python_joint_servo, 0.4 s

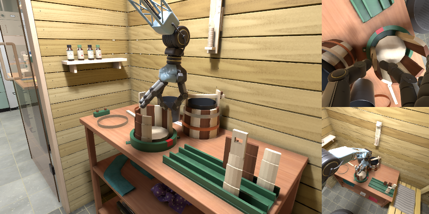R joints 51 46 6 83 -3 54 -153, 579 -550 942, -2 6 -100, -31 95 7, 16, tips 0 -21 175, 30 120 161, 0 19 178, -30 120 161. Torso joints 526. Camera -203 -622 1191, 94 14 -31, 14 -99 0
arm.servo_j([0.886, 0.810, 0.097, 1.456, -0.055, 0.941, -2.675])
arm.gripper.move(0.016)
arm.move_thumb(0.000, -0.021, 0.175)
arm.move_index(0.030, 0.120, 0.161)
arm.move_middle(0.000, 0.019, 0.178)
arm.move_ring(-0.030, 0.120, 0.161)
torso.move(0.526)

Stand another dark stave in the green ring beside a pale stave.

arm.servo_j([0.930, 0.741, -0.020, 1.545, 0.092, 0.909, -2.287])
arm.gripper.move(0.018)
arm.move_thumb(0.000, -0.022, 0.175)
arm.move_index(0.030, 0.124, 0.157)
arm.move_ring(-0.030, 0.125, 0.156)
